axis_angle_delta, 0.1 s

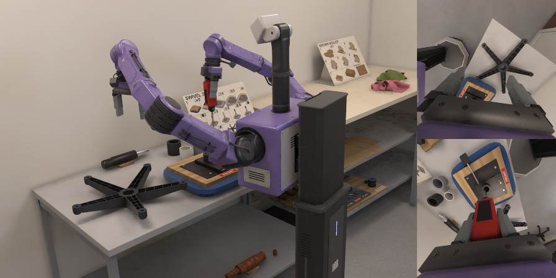R 485 -136 1082, 6 15 -99, -90 44 1, 46. L 441 344 1134, 0 0 -100, 98 17 0, 94. Base. Camera -793 1377 1600, 61 -71 -34, -77 -63 -6

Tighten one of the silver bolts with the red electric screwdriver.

right position: -2.9 5.6 -3.0; rotation: 0.10 -0.09 0.99 8.0; gripper: 3.6
left position: 0.0 0.0 0.0
